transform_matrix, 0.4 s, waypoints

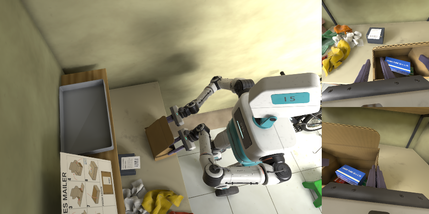R 552 -209 875, 90 14 -40, 14 -99 -3, 2. L 512 -24 892, 76 15 -63, 22 -98 4, 38. Base. Camera 649 378 2235, -9 -46 -88, -99 15 2
right matrix: 0.404 0.139 0.904 0.552 0.029 -0.990 0.139 -0.209 0.914 -0.030 -0.404 0.875; gripper: 0.002
left matrix: 0.612 0.217 0.761 0.512 0.164 -0.976 0.146 -0.024 0.774 0.035 -0.633 0.892; gripper: 0.038
base: 0.000 0.000 0.000

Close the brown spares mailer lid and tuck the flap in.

right matrix: 0.407 0.136 0.903 0.552 0.026 -0.990 0.138 -0.209 0.913 -0.032 -0.406 0.874; gripper: 0.000
left matrix: 0.667 -0.004 0.745 0.450 -0.079 -0.995 0.065 -0.044 0.741 -0.102 -0.664 0.980
